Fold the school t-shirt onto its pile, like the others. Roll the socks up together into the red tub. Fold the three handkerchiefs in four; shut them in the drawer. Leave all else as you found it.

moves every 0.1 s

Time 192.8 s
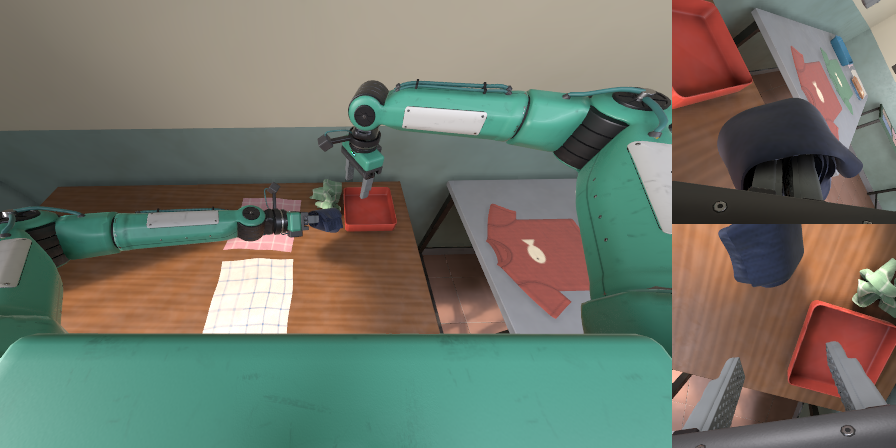C555 R511614360495600498454499589074e600550327 L492636351589532532546433441004e363585299 E500554

R494511491495505510500 L500499499512504504500
R492513491495506511507 L501499499513505505500
R491513491495506512500 L501500499514505505500
R490513491495506512505 L501498499514505505500
R490513492495505510500 L500499498514505505500
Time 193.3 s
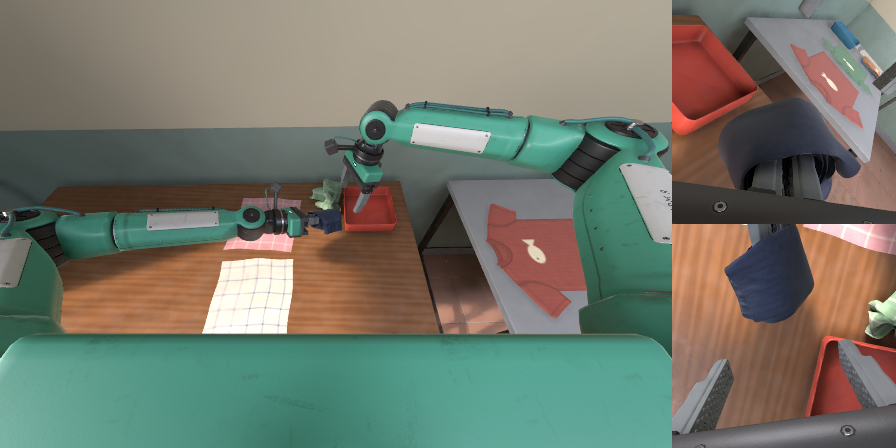C555 R507621356474596490463500593086e606560325 L492635351589532532545454423004e363585299 E500554

R489512493497504507503 L500499499514505505500
R488512493498502504500 L500499499514505505500
R487511493 L500499499514505505500
R486512494e489505505 L500499499514505505500
R487512495501500500503 L501499499513505505500
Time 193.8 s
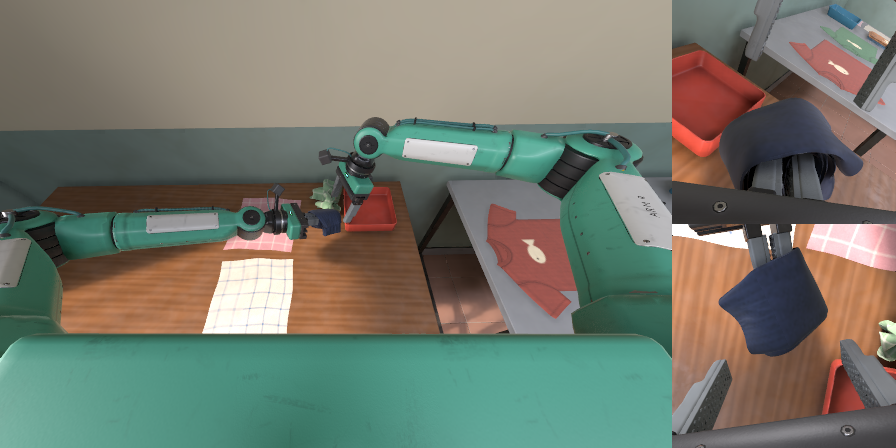C555 R500628353470595488466500594092e604566325 L492636351589532532540479411004e363585299 E500554

R489514496 L501499499510504504500
R491516496 L501499499507503503500
R492518496
R493519496
R495518496
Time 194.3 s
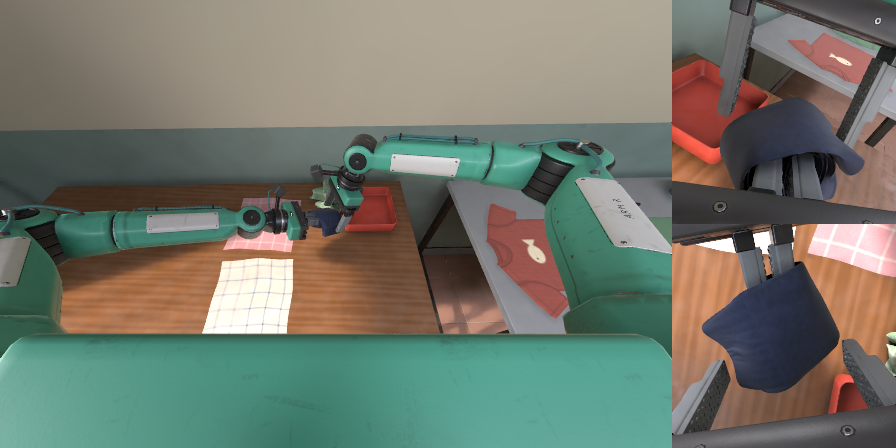C555 R495637352470595489466500594092e599571327 L492636351589533532537487408004e363585300 E500554

R496517497
R497512498
R499507499
R500503499
hold
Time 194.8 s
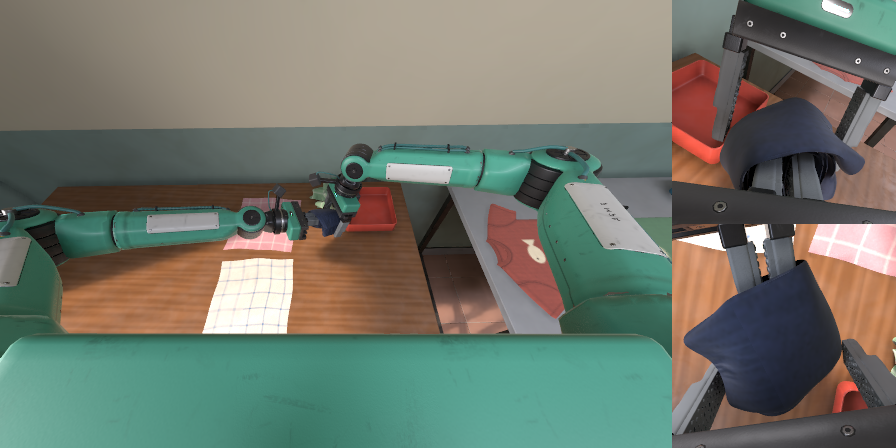C555 R494642351470595489466500594092e597574327 L492636351589533532537487408004e363585300 E500554

hold
hold
hold
hold
L500499500
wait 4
R500499498500500500496
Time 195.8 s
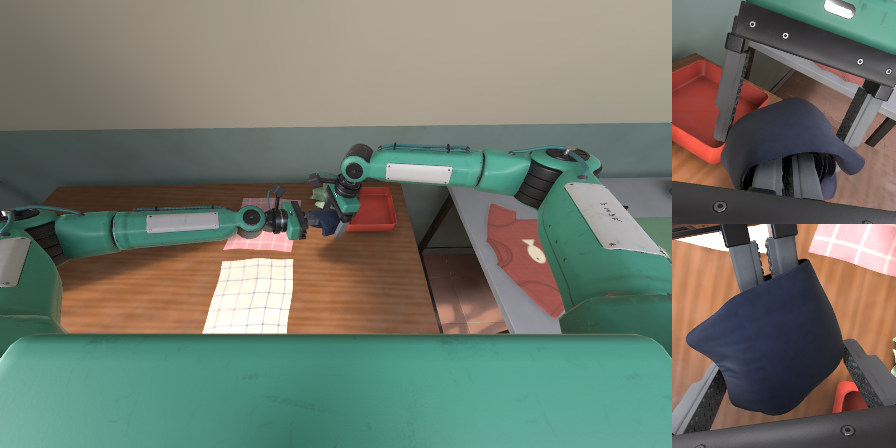C555 R494642351470595489466500594091e597574327 L492636352589533532538487408004e363585300 E500554

hold
R499498498500500500496
hold
R500499499500500500496
hold
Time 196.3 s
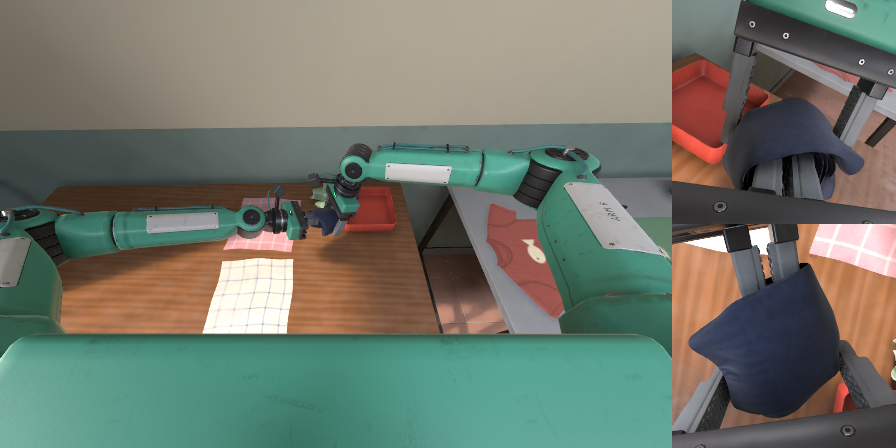C555 R494642351470595489466500594080e597574327 L492636352589533532538487408004e363585300 E500554

R501499499500500500496
hold
R500499499500500500496
hold
R501499499500500500496
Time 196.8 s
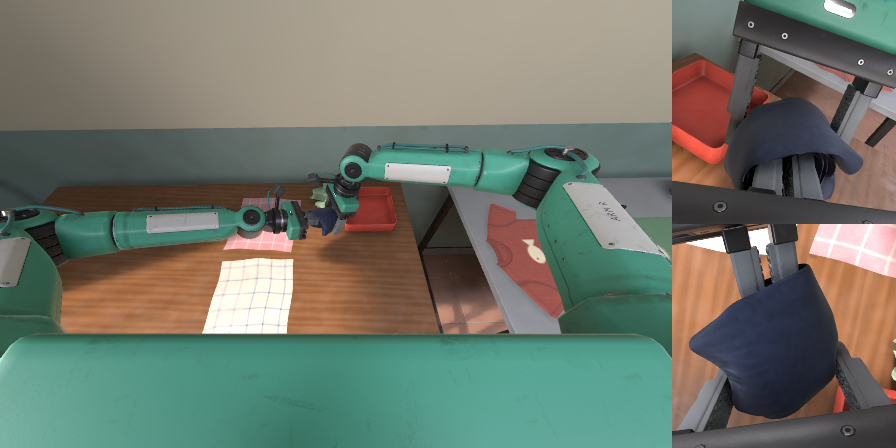C555 R493642351470595489466500594068e597574327 L492636352589533532538487408004e363585300 E500554

R501499499
R501499498500500500496
Re499497501
R501499499500500500497
hold
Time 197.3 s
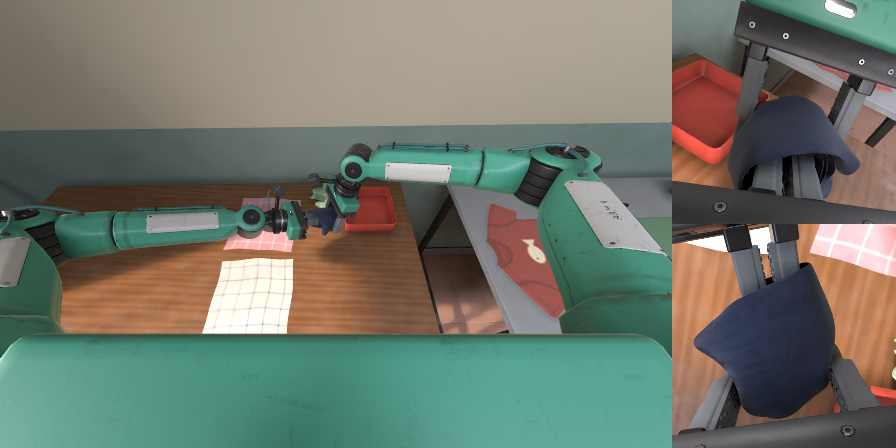C555 R494642351470595489466500594061e597573327 L492636352589533532537487408004e363585300 E500554

R500499499
R500499499500500501496
hold
R501499499500500500496
hold
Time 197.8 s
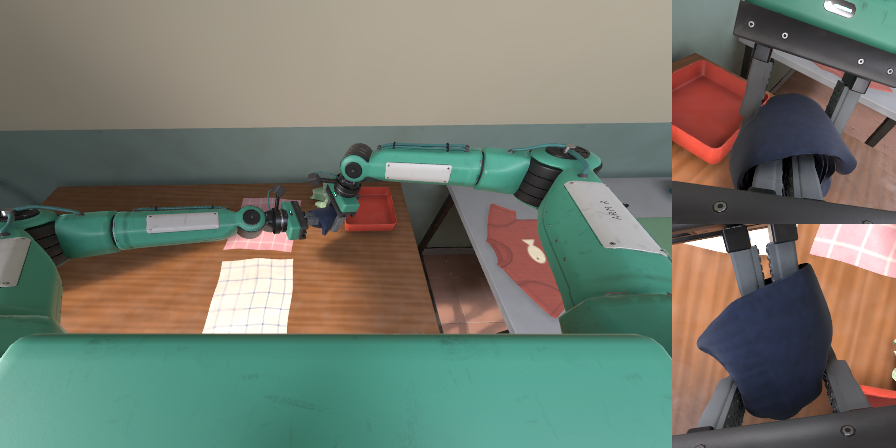C555 R493642351470595488466500594053e597573327 L492636352589533532538487408004e363585300 E500554

R501499499501500500496
hold
R501499499500500500496
hold
hold
hold
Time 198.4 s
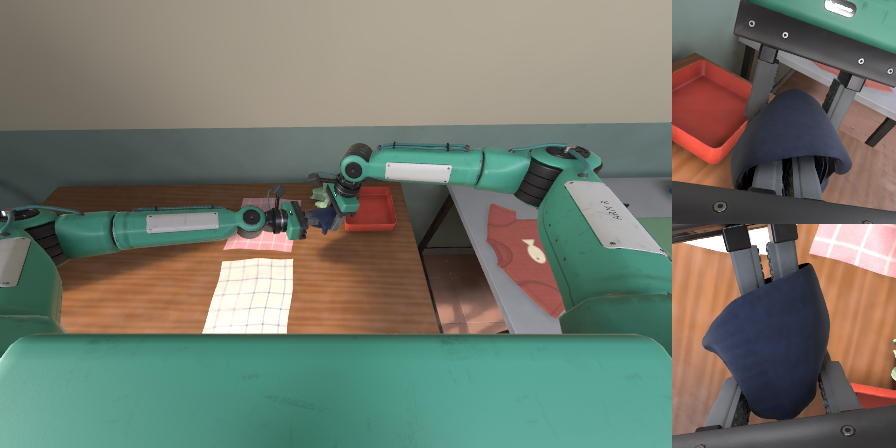C555 R494642351470595489466500594045e597573327 L492636352589533532538487408004e363585300 E500554

R500499498500500500496
hold
R501499499500500500496
hold
R501500499500500500496
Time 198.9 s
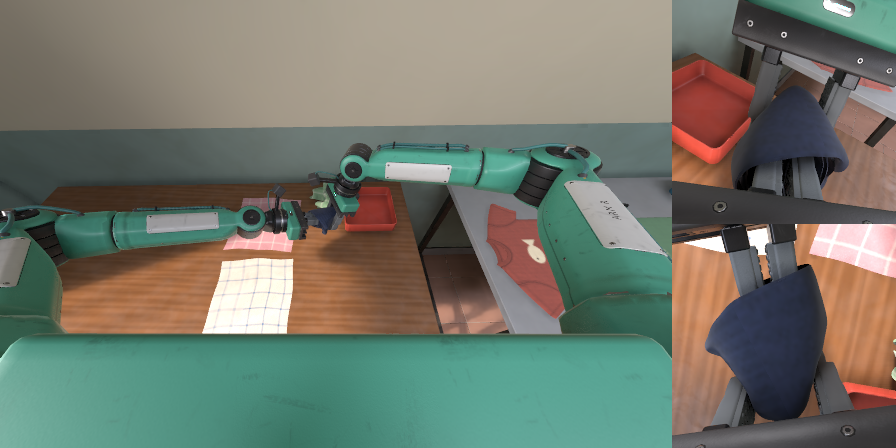C555 R494642351470595489466500594039e597573327 L492636352589533532537487408004e363585300 E500554

hold
R501499498500500500496
hold
R501499498501500500496
hold
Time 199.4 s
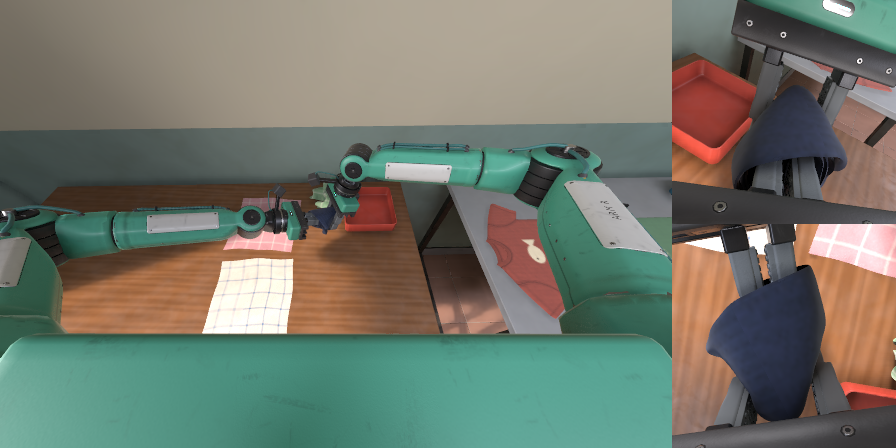C555 R494642351470595489466500594036e597573327 L492636351589533531537487408004e363585300 E500554

R501499498500500500505
hold
hold
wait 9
L500499500501499500510
L500499500501499500504
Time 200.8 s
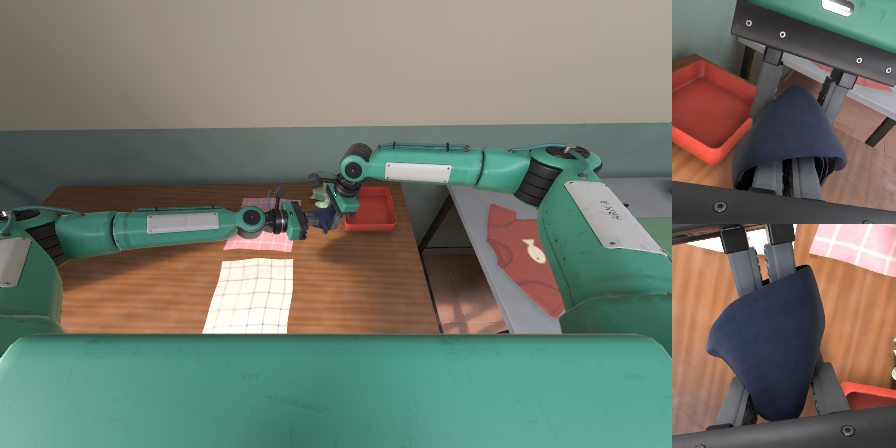C555 R494642351470595489466500594035e597573327 L492636351589533532537487408004e363585300 E500554

L499499499500499500508
L498498499
R501500499500500500505 L496498498
R501500499 L494497498500500500500
L492496497
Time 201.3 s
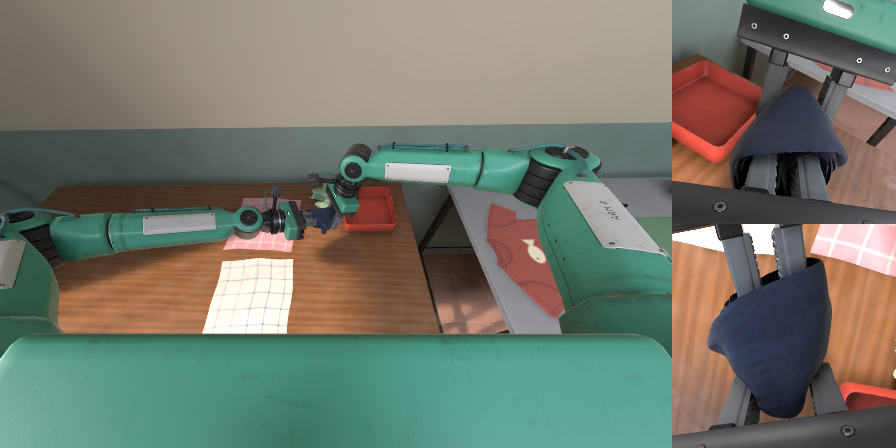C555 R494642351470595488466501594032e597573327 L490635351589533532538488408011e362585298 E500554

R500498499501500501505 L493495495
L493496495
L495497495
R501500499500500500496 L496497496
L497498498
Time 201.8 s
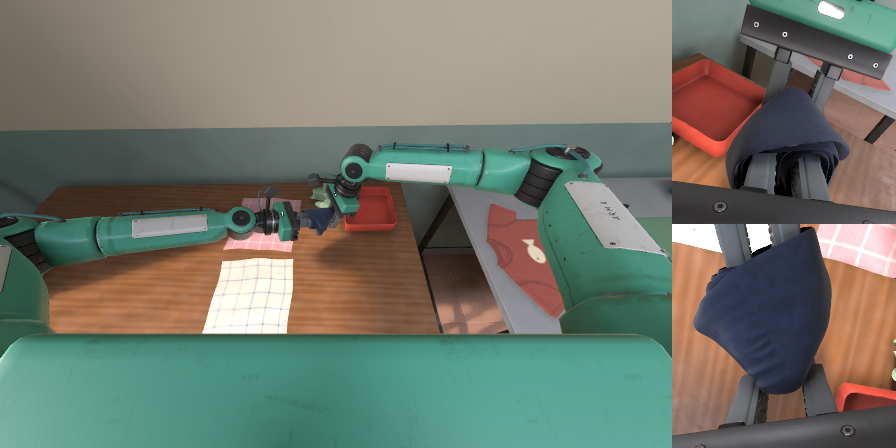C555 R494642351469594489466500594024e597573327 L487634350589532532538487408012e359584295 E500554

R501499499500500500496
L500499499
R501499499500500500496
hold
R501499499500500500496
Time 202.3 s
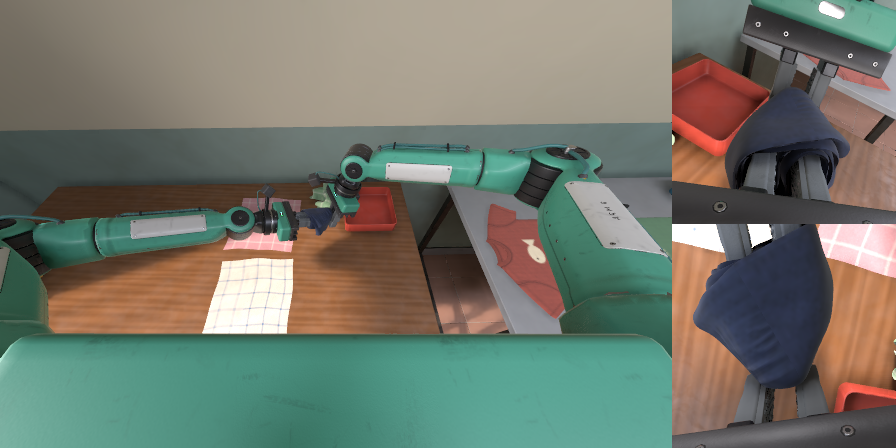C555 R494642351469595489466500594012e597573327 L486634350589532532538487408012e359585294 E500554

hold
R500499499500500500497
hold
R501499499500500500497
hold
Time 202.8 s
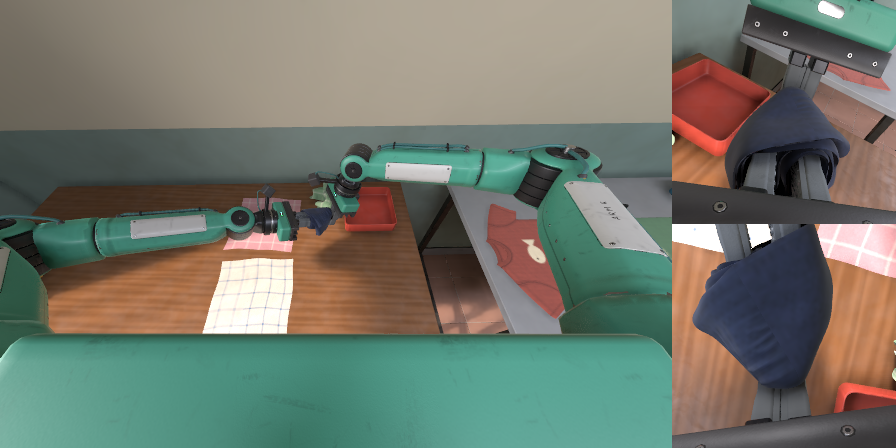C555 R494642351469595489466500594000e597573327 L486634350589532532538487408012e359585294 E500554

hold
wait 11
R500499498500500500508
R501499499
hold
hold
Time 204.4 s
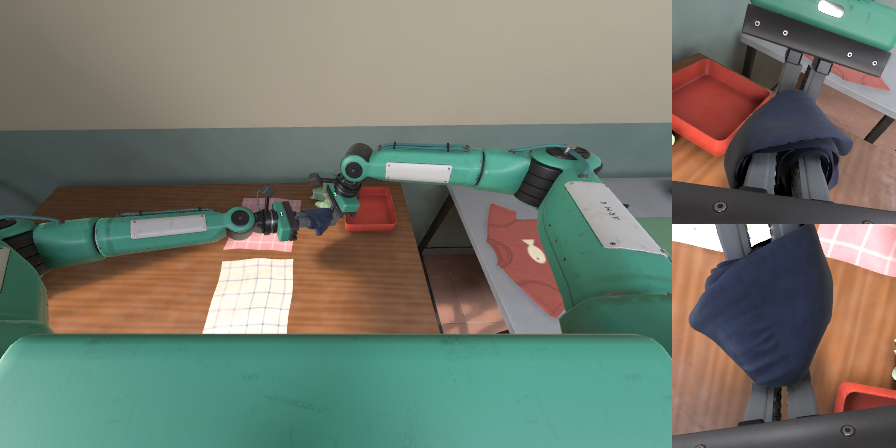C555 R494642351470595488466500594006e597573327 L486634350589532532538487408012e359585294 E500554

R501500499501500500519 L501499499500500500497
hold
R502500499500500500524
hold
R502499499500500500528
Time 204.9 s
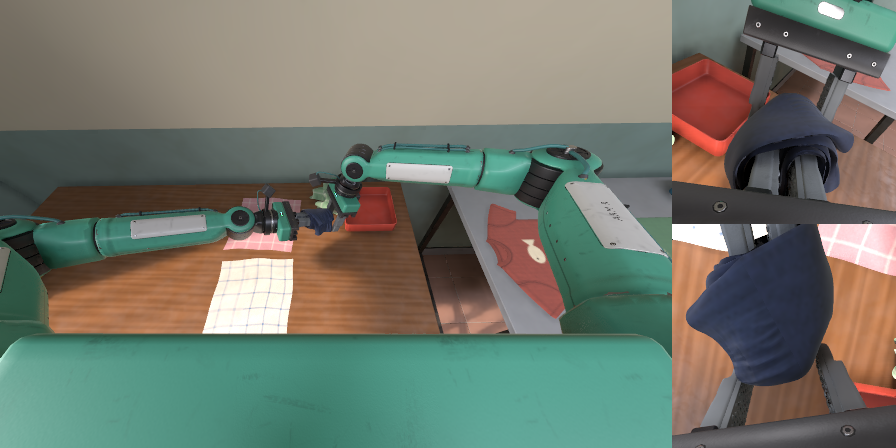C555 R494642351470595489466500594059e597574327 L486634350589532532538487408008e359585294 E500554

hold
R501499499500500500505
R497498498
R492497497
R488496497
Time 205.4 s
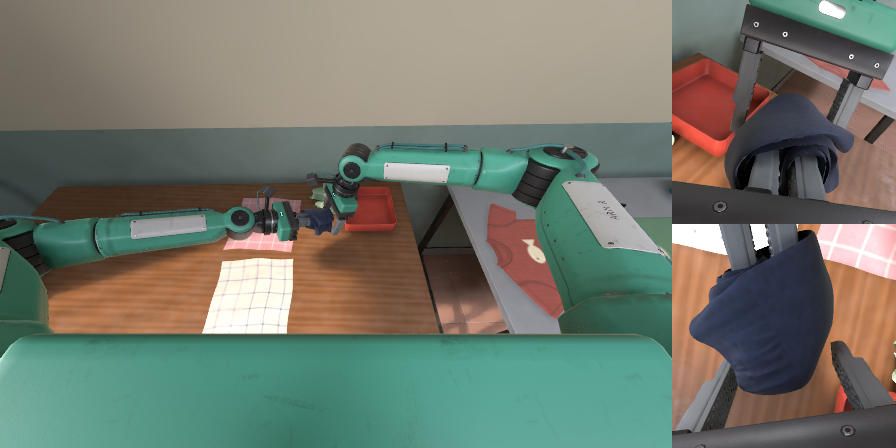C555 R492641351470595489466500594075e596573327 L486634350589532532538487408008e359585294 E500554

R486496497
R487496497
R492497497
R497498498
hold
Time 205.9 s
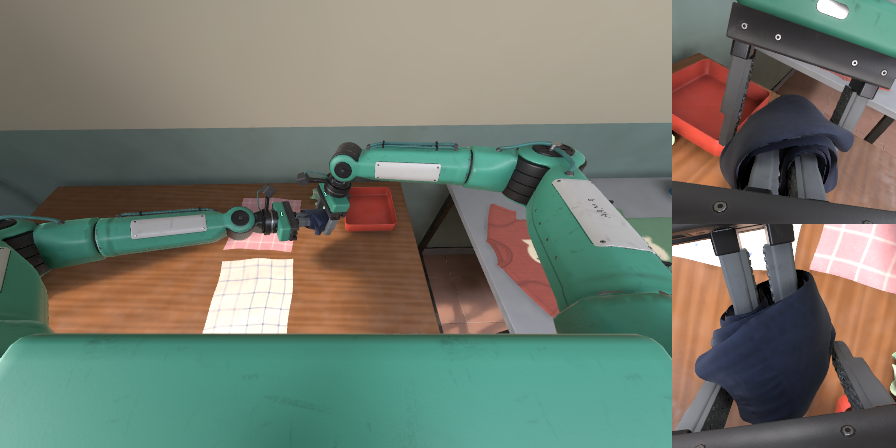C555 R487640350470595489466500594075e592573329 L486634350589532532538487408008e359585294 E500554

hold
hold
R500499499500500500475
hold
hold
hold
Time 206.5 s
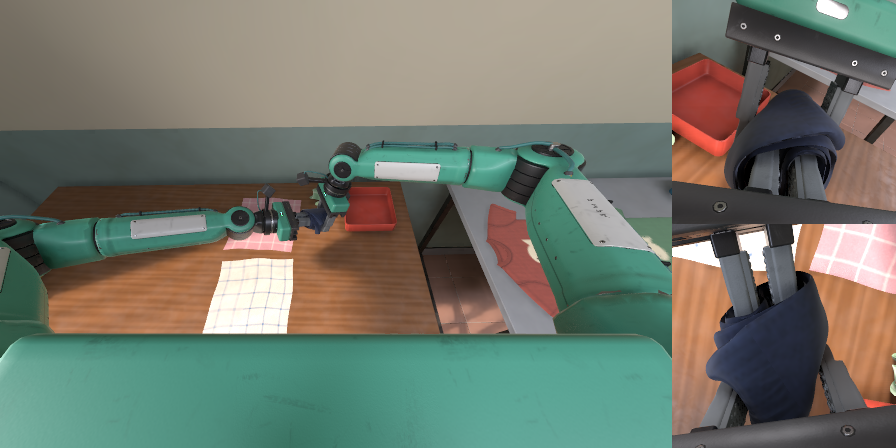C555 R487640350470595489466500594050e592573329 L486634350589532532538487408008e359585294 E500554

R501499499500500500490
R501499499500500500490
R501499500501500501490
hold
hold
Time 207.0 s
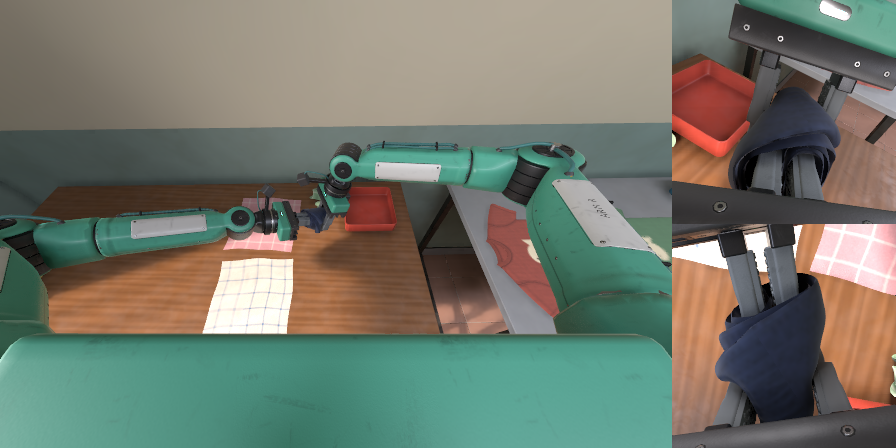C555 R487640350469594489465500594037e592574329 L486634350589532532538488408005e359585294 E500554

R501499500500501500490
R501499500500501500490
R501499500501500500490
R501499500501500500490
R501499500501500500490
hold
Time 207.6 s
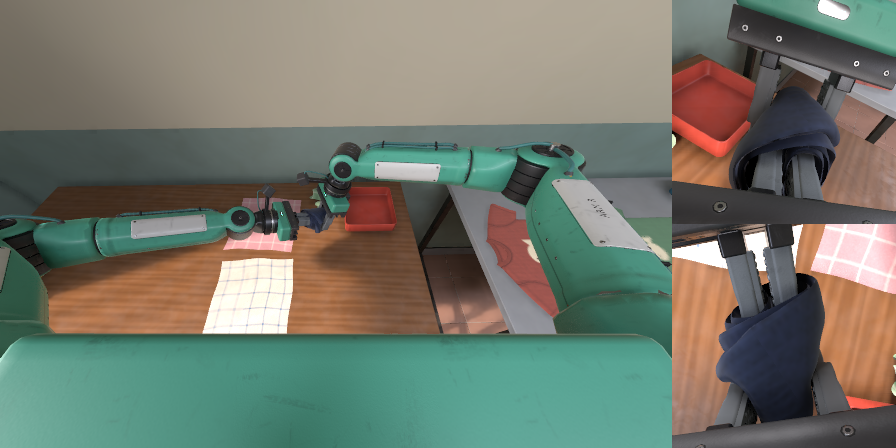C555 R487640350470595488466501594035e592574329 L486634350589532532538488408004e359585294 E500554

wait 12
L500499497
L499498497
L498498497
L497497496
L495497496
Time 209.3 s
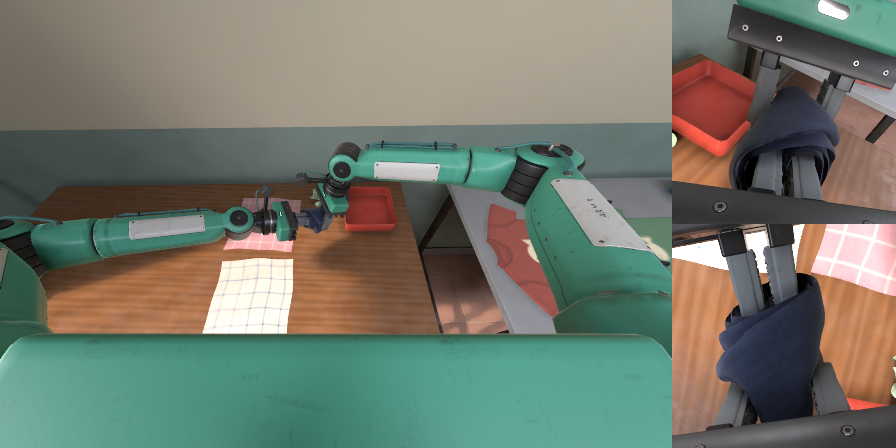C555 R487640349469594488465501594035e592574329 L486633350589532532538488408004e358585293 E500554

L494497496
L495497496
R503500501501501500490 L496497496
R501499499501501500490
R501499499500500500490
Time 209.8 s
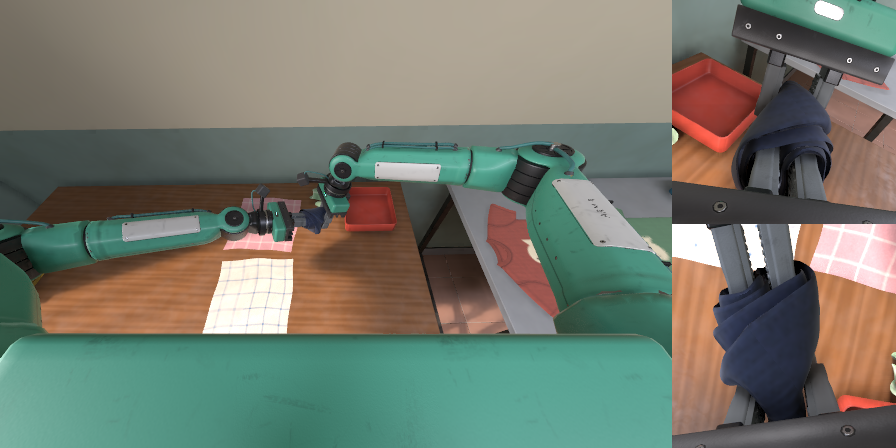C555 R487640350470595489466500594026e592573329 L484633349589532532538487408008e357584291 E500554

R501499499500500501490
hold
R501500499500500500500
R500499499500500500492
R500499499500500500492
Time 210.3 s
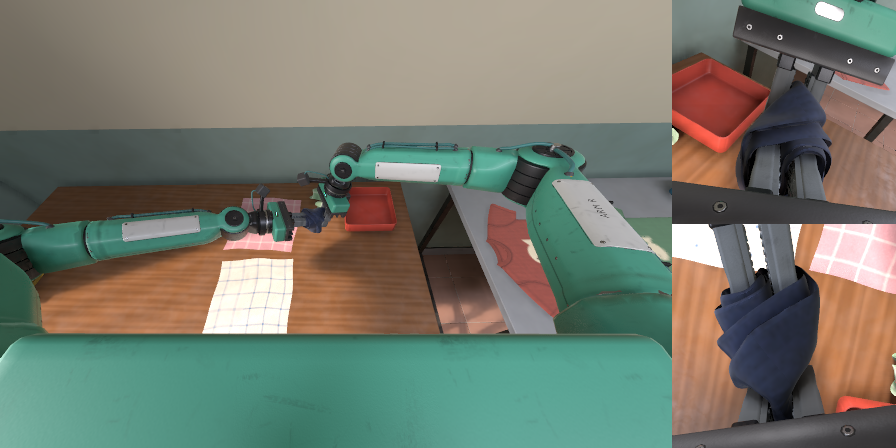C555 R487640350469594489466500594012e592574329 L484633349589532532538487408007e357584291 E500554

R501499499500500500494
R501499499500500500494
R501499500500500500495
R500499500500500500495
R500499499500500500495
L501499498
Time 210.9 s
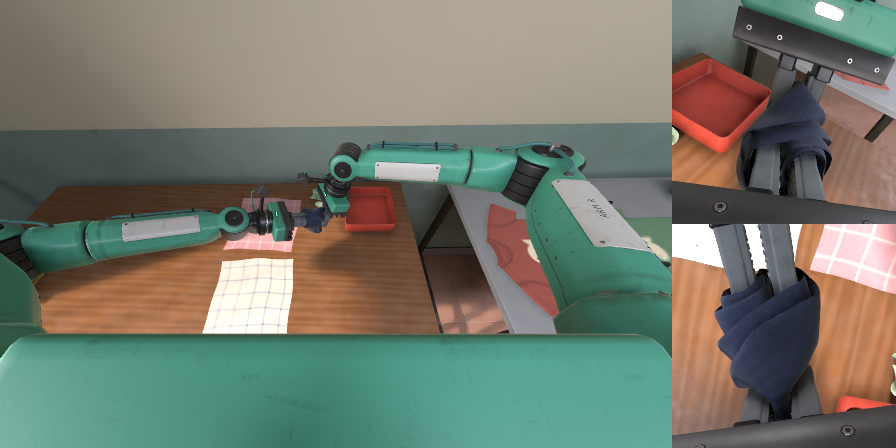C555 R487640350470595488466501594010e592574329 L484633349589532532538487408007e357584291 E500554

L500499497
L499498497
L497497497
R501499500 L496497497
L496497497
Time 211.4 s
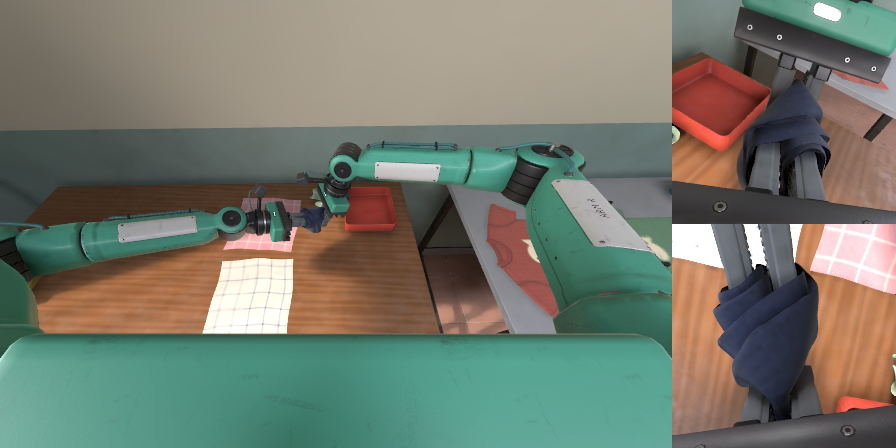C555 R487640350470595488466501594010e592574329 L482632348589532532538487408008e355584290 E500554

L498498497
L499498498
hold
hold
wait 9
L500499498
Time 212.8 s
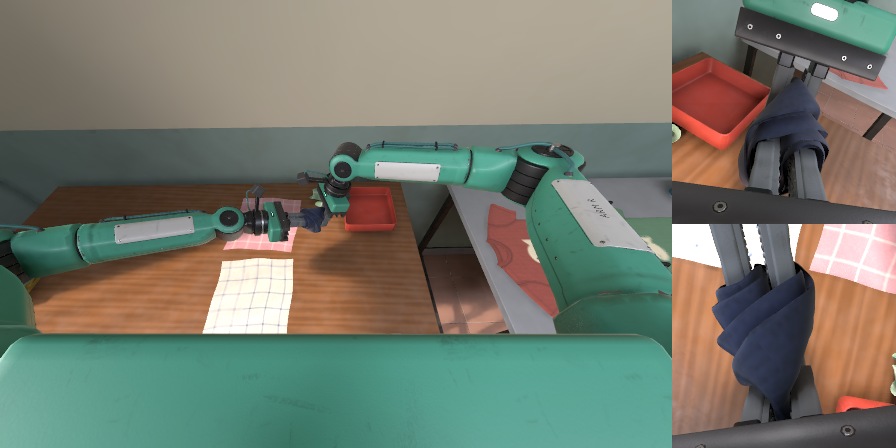C555 R487640350470595488466501594010e592574329 L481632348589532532538487408008e355584289 E500554

L499498497
L496497497
L494496497
L493496496
L493496495
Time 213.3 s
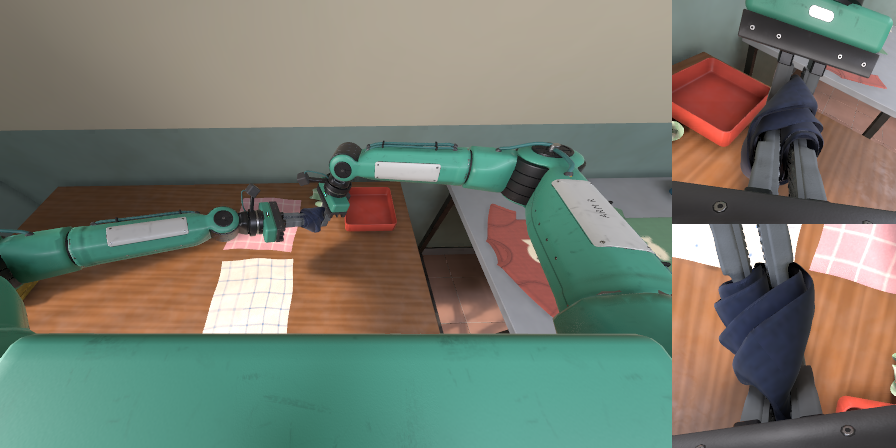C555 R487640350470595488466501594010e592574329 L478631347589532532538487408008e353584286 E500554

L492496495
L492496496
L492496496
L492496496
L492496495
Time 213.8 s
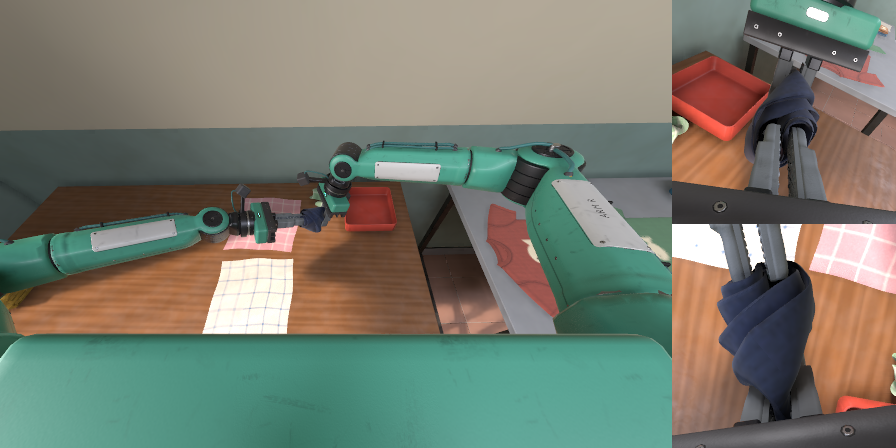C555 R487640350470595488466501594010e592574329 L473629345589532532538487408008e350583281 E500554

L493496495
L493496496
L494496497
L496497497
hold
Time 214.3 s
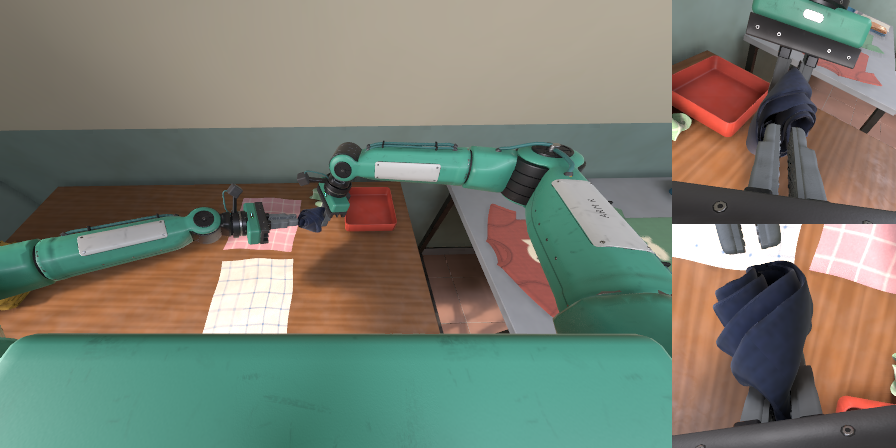C555 R487640350470595488466501594010e592574329 L470628344589532532538487408008e348583277 E500554

L500499499
hold
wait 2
R503499501
R507499504
R512499508
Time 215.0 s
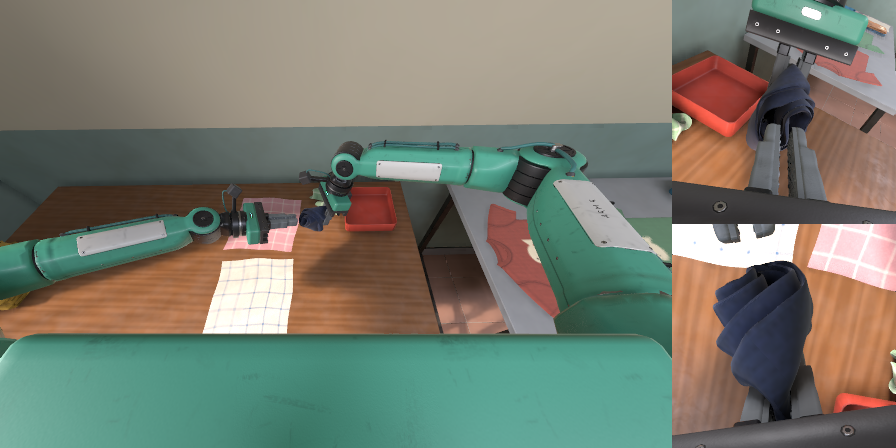C555 R489640352470595488466501594010e593574329 L470628344589532532538487408008e348583276 E500554

R517500512
R521501516e509498497
R523501518e511498496
R523502519e510499496
R523503519
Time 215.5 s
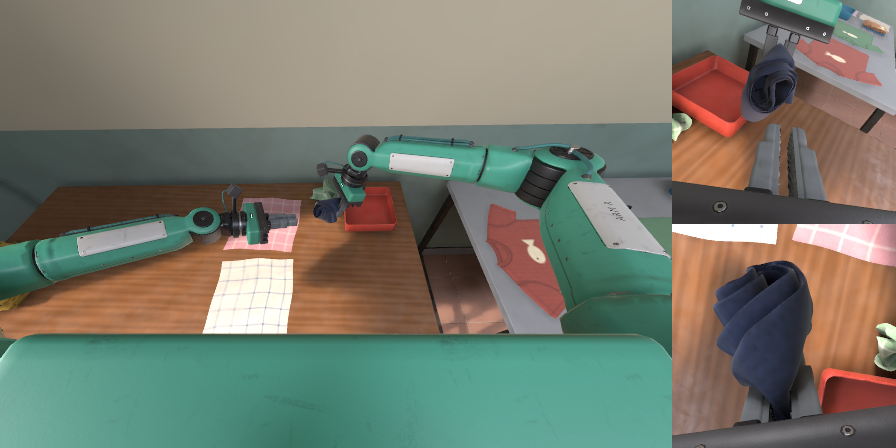C555 R498642360469595488466501594010e598573327 L470628344589532532538487408008e347583276 E500554

R522504519
R522504519501500500500
R521505518
R521505519
R520505518
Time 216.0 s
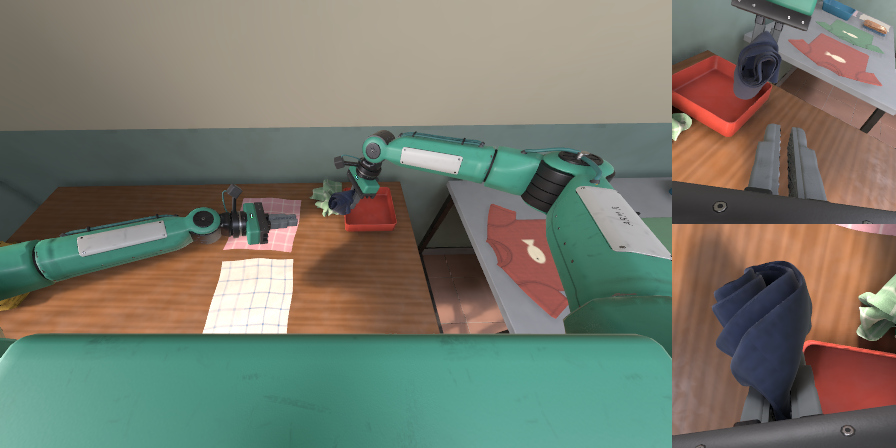C555 R510645371470595489466500594010e602575325 L470628344589532532538487408008e347583276 E500554

R520505518
R519507518
R518509518
R518511518e496505501
R518512517e496504501
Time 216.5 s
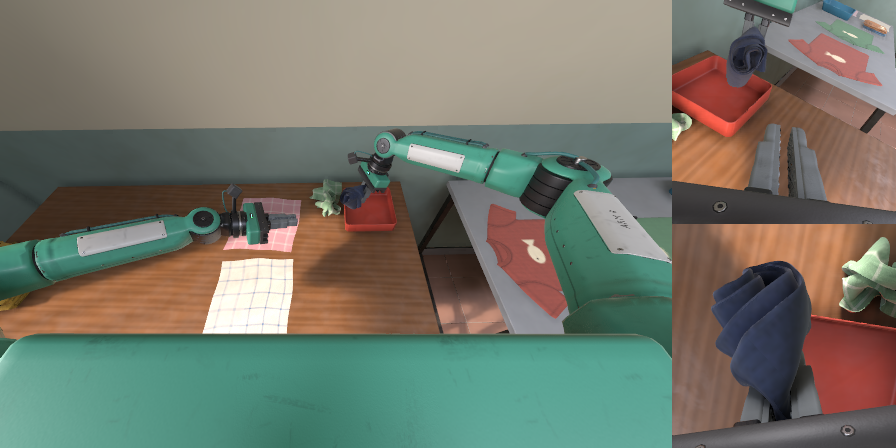C555 R520650381470595489466500594010e602577324 L470628344589532532538487408008e347583276 E500554

R518513518e495505501
R517515517
R516517517
R515518517
R515520517
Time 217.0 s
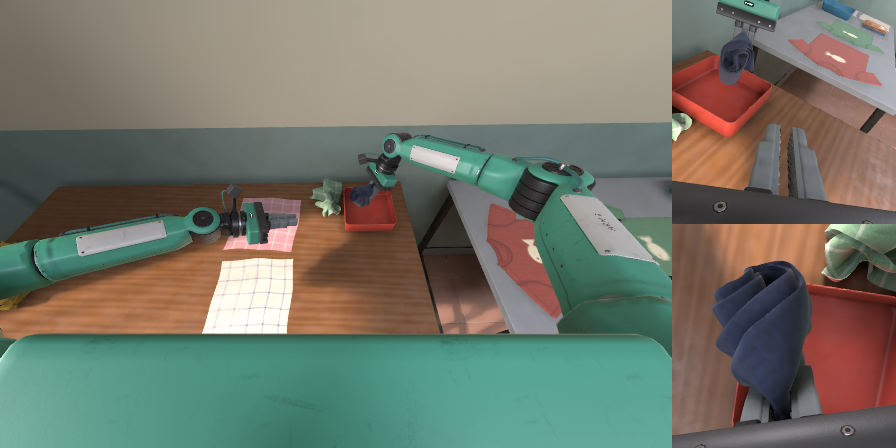C555 R528658390470595489466500594010e599581324 L470628344589532532538487408008e347582276 E500554

R515520517
R513519514
R511516512
R508512508
R505507505
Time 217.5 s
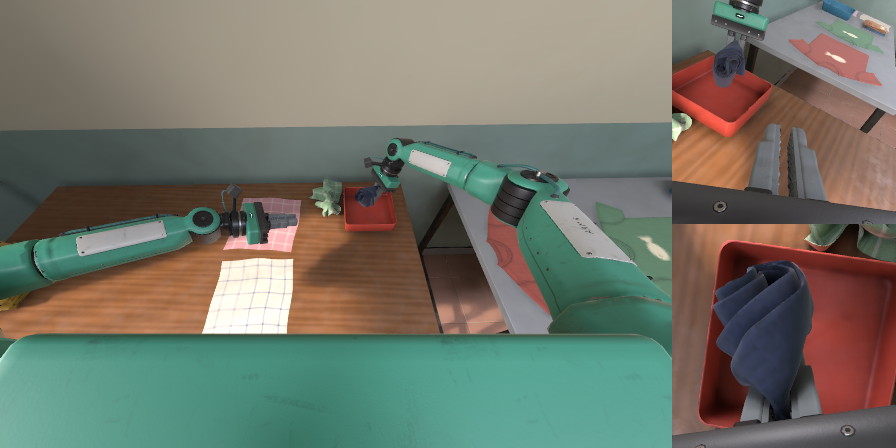C555 R533667397470595489466500594010e593586325 L470628344589532532538487408008e347582276 E500554

R503502502
hold
hold
hold
hold
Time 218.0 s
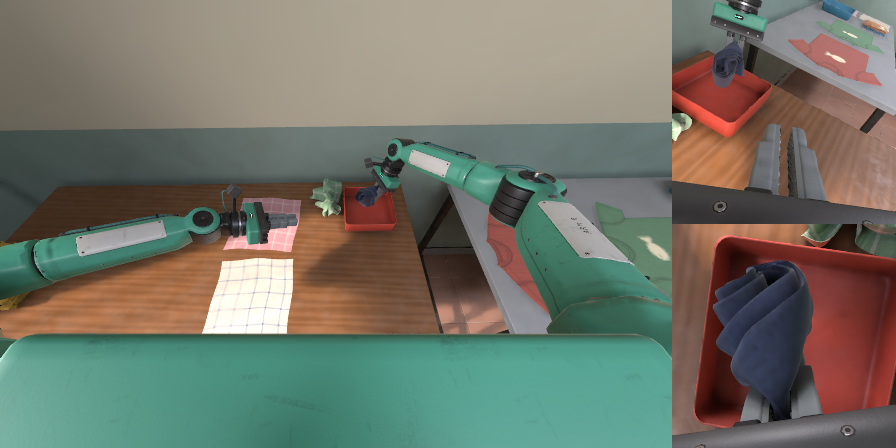C555 R534668398470595489466500594010e593587325 L470628344589532532538487408008e347582276 E500554

hold
hold
hold
R501499500501500500500
R501500502503500499500
R502502504506501498500
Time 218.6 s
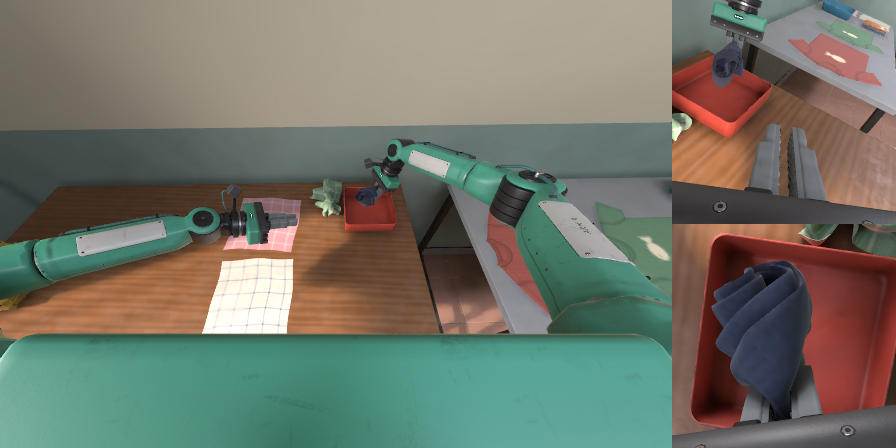C555 R534668399471595491466498594010e593587325 L470628344589532532538487408008e347582276 E500554

R502505505508501497500
R503507507510502497500e503498500
R504508507512502496500
R504508507513502495500
R503509506512501495500
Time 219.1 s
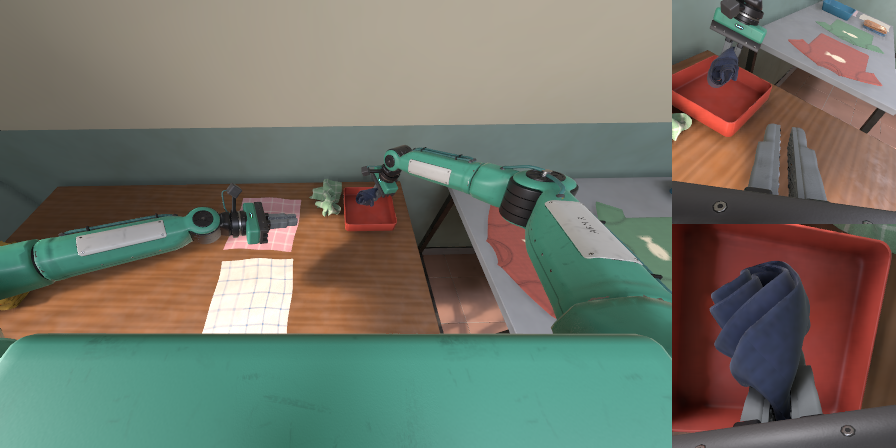C555 R535672403478597511468482593010e596585324 L470627344589532532538487408008e347582276 E500554

R504510506512502496500
R504510505512502496500
R504511504513502495500
R503510503512502495500
R502511501509501497500
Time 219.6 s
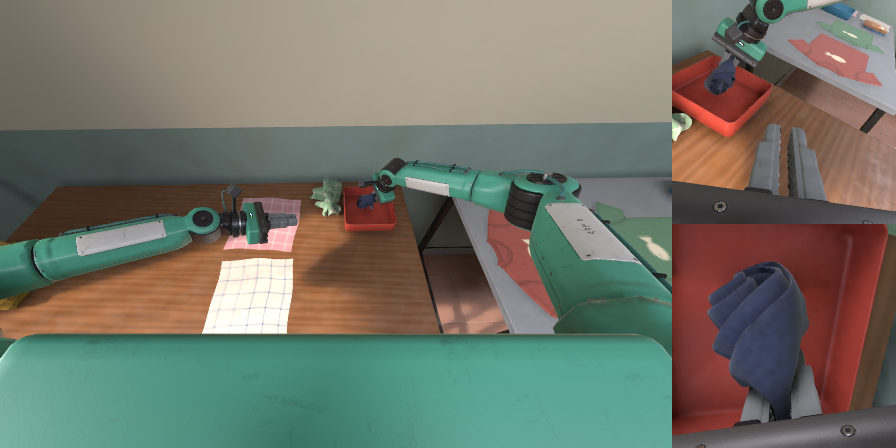C555 R537678405487594531469466589010e598586323 L470627344589532532538487408008e347582276 E500554

R502512499506500499500
R502513498
R502513497501500500500
R502513496e493505501
R501512495e494505500
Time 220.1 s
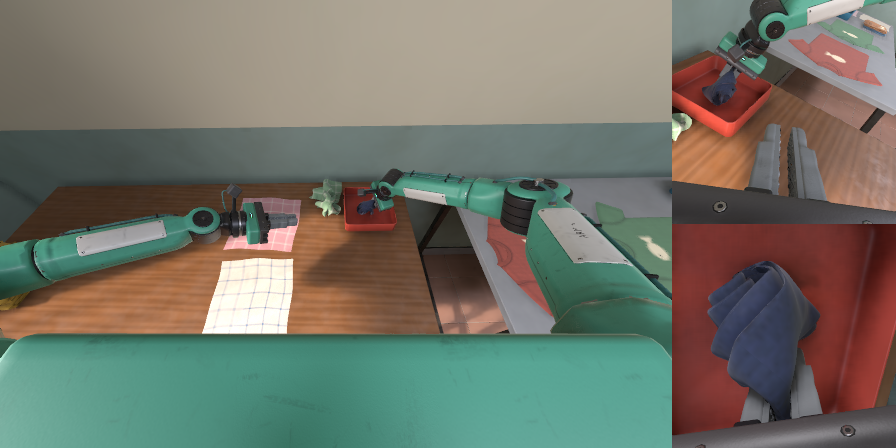C555 R537686404487593534468463587010e597589322 L470628344589532532538487408008e347583276 E500554

R501507496
R501505497
hold
R501500499
hold
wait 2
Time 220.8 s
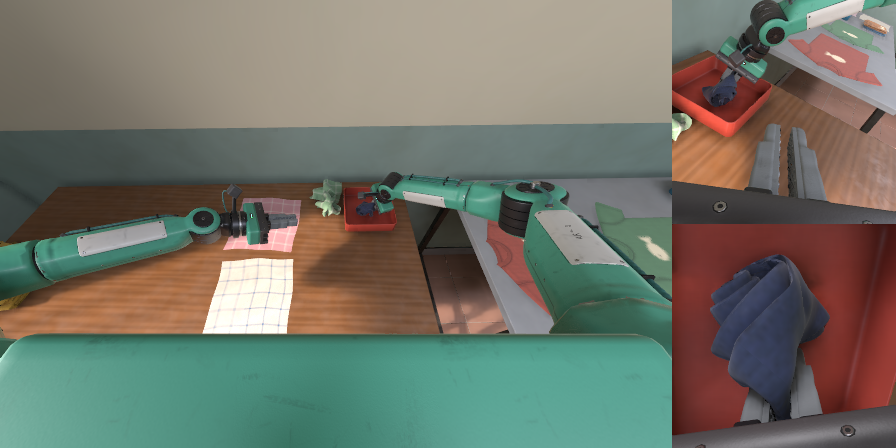C555 R538688404487593534469463587010e597591322 L470628344589532532538487408008e347583276 E500554

R500499499500500500507
hold
R500498499501500500515
R501496499
R503494499500500500525
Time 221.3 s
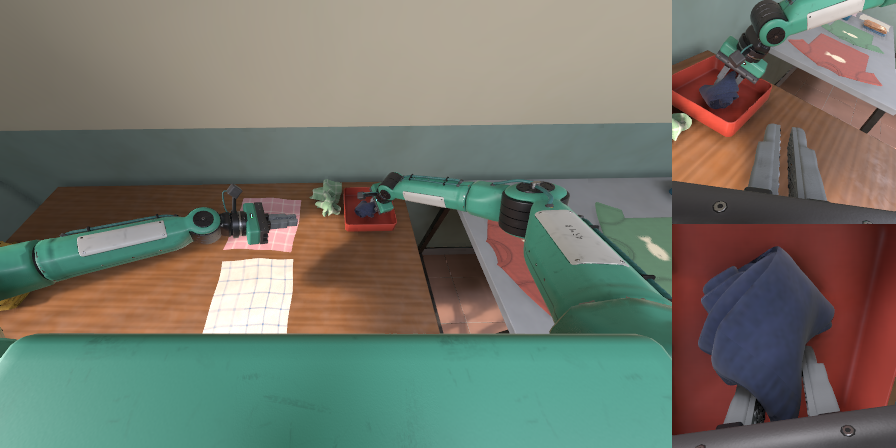C555 R538688404487593535468463587026e597591322 L470628344589532532538487408008e347583276 E500554

R505492500
R507490501500500500511
R509487502
R509484502500500500503
R508482501
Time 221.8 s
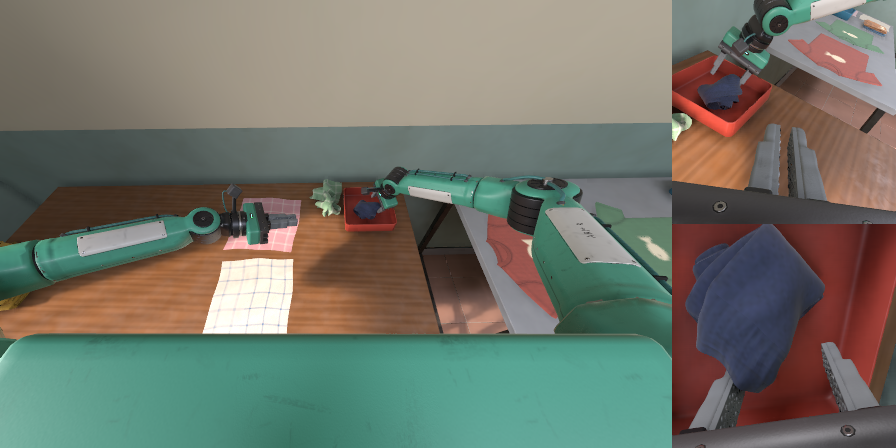C555 R541682405487593535468463587060e601588322 L470628344589532532538487408008e347583276 E500554

R506482500498500499500
R505482498496500499500
R505482496495500498500
R505482494494500498500
R505482494494500498500
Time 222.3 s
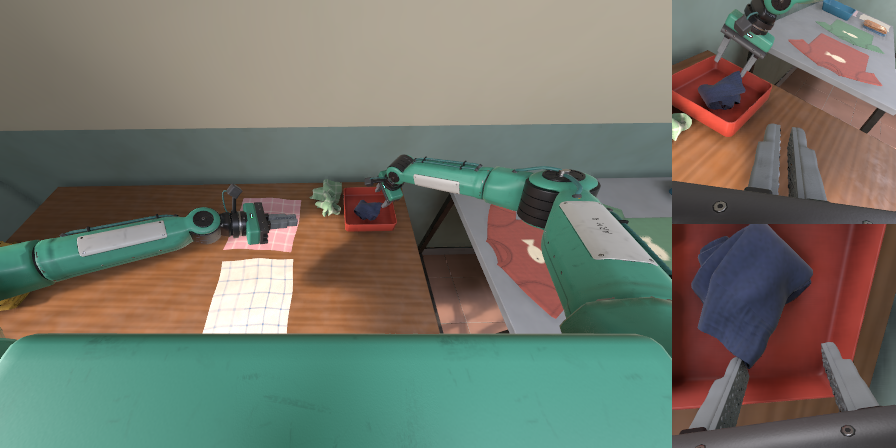C555 R544673404490595528468470590060e603582322 L470628344589532532538487408008e347583276 E500554

R505482492494500498500e500488504
R504482490494500498500
R503481490494500498500
R503483489495500498500
R502485489495500498500
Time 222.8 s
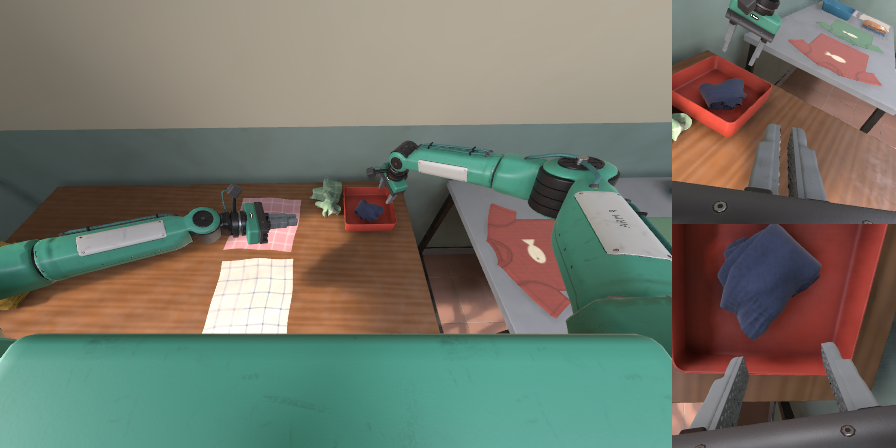C555 R545664400493598518467480592060e605576323 L470628344589532532538487408008e347582276 E500554

R502488491496500498500
R501491494497500499500
R501495496
hold
hold
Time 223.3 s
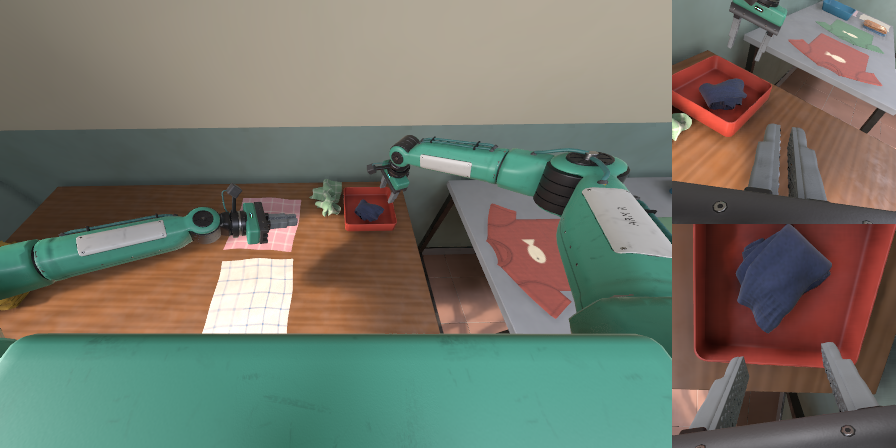C555 R546660397495599514467485593060e606574323 L470628344589532532538487408008e347582276 E500554

hold
R500499498
hold
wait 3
L500500497502501501500
L499501495505503503500
